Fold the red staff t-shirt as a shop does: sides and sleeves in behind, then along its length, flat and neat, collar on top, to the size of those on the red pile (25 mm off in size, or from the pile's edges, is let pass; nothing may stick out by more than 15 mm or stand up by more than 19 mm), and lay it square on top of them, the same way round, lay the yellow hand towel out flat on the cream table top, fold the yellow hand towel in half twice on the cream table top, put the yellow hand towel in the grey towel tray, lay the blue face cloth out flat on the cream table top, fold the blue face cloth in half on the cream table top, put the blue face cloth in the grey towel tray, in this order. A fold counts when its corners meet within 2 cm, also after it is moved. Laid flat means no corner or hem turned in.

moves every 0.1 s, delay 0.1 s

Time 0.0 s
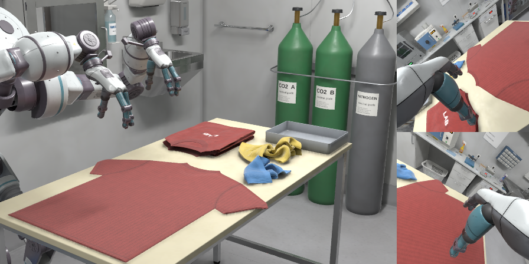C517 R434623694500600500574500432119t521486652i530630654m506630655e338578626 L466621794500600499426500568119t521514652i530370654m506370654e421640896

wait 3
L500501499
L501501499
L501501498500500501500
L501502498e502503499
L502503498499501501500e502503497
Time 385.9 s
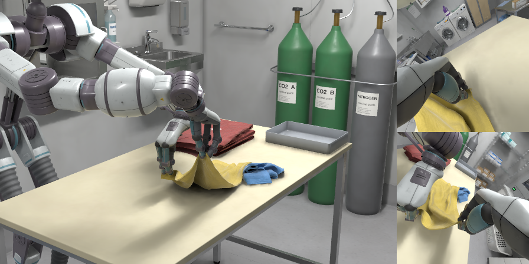C517 R508644672500600500565500576000t521548654i530565655m506563654e385595668 L478668698499600499540502592001t521456654i530434656m506435655e475629831

R499497501500499500500 L496491502500501500500
R498495501 L494488503500502500500
R497494502 L492486504501503500500
R497493502500499500500 L491483505501503500500e505490502
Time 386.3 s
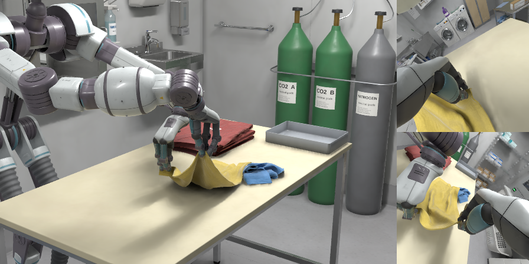C517 R508643672500600500565500576000t521548654i530565655m506563654e384595667 L476665699499600499541502591001t521456654i530434656m506435655e476628832

R497492503 L490481505500503499500
R497490503500499500500 L489479506500503500500
R497491503 L488479506501503500500
R497489502500499500500 L489477506501503500500
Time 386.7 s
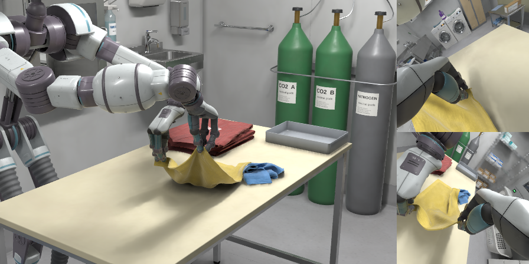C517 R506639673500600500564500577000t521548654i530565655m506563654e383594666 L471657701500600499546501589001t521456654i530434656m506435655e478624833

R496489502500498500500 L488477506501503500500
R496489502 L488477506500503500500
R496489503 L489477506500503500500
R496488503501499500500 L490477505
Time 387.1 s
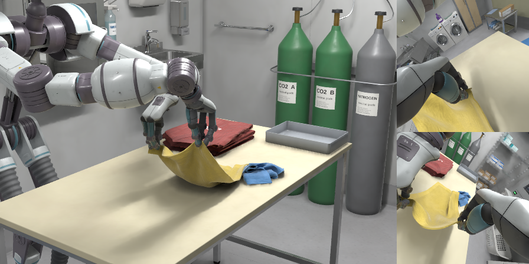C517 R505635674500600500562500578000t521548654i530565655m506563654e382592665 L466647704500600500549500587001t521456654i530434656m506435655e479621833

R496488503 L491478505501502500500
R496488503500499501500 L491479505501502501500
R496487503e498491496 L492479504500502501500e505489499
R496485503500499500500e497490496 L492477504
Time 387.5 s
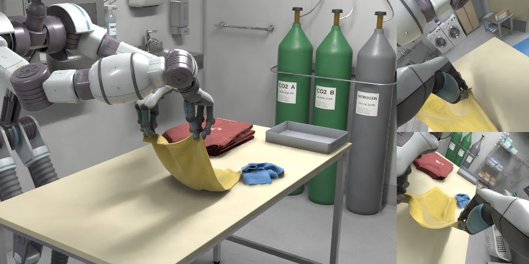C517 R503629675500600500561500579000t521548654i530565655m506563654e381591663 L462637706500600500552500585001t521456654i530434656m506435655e481617833

R495483503 L492475504500501500500
R495479503 L491473504
R495479503 L491473504501502500500
R495477503500499500500 L492472504
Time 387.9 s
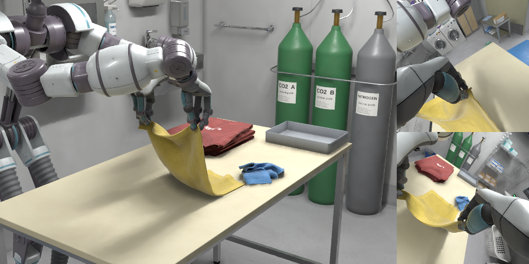C517 R501622677500600500561500580000t521548654i530565655m506563654e379587662 L458626708500600500554500584001t521456654i530434656m506435655e483612833

R494476504 L491471504
R494475504 L491471505500501500500
R494473503e498486496 L492470505
R494473503501499500500e498485497 L492470505500501501500
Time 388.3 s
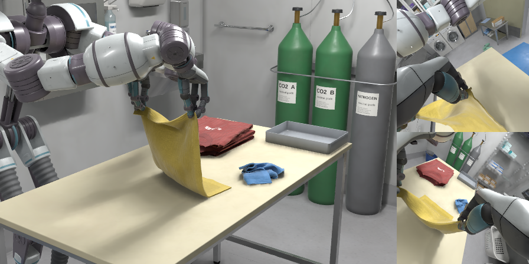C517 R498612678500600500560500580000t521548654i530565655m506563654e378583660 L454614710500600500555500583001t521456654i530434656m506435655e484606830

R494474503 L492472504500501501500
R494474503 L492472503500502500500
R494476503500499501500 L493474503
R495476503 L493474503
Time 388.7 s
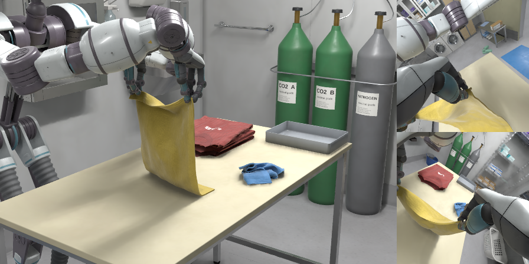C517 R496600680500600500559499581000t521548654i530565655m506563654e377577659 L451601712500600500557500582001t522456654i530434656m506435655e486601828

R496477504 L494476504
R496480503 L494478503500501500500
R496481502 L495480503
R496484502e498489498 L496484502e502487497
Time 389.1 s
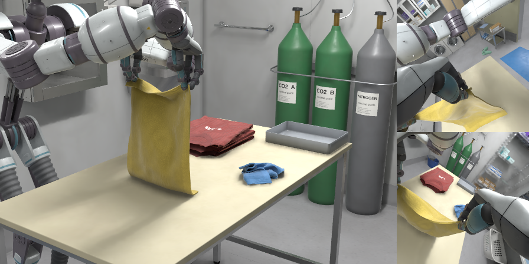C517 R494590681500600500558500581000t521548654i530565655m506563654e377573659 L448590713500600500557500582001t522456654i530434656m506435655e487595826

R497488502 L497487501
R498490501 L498490501
R499493501 L498492501
L499496501
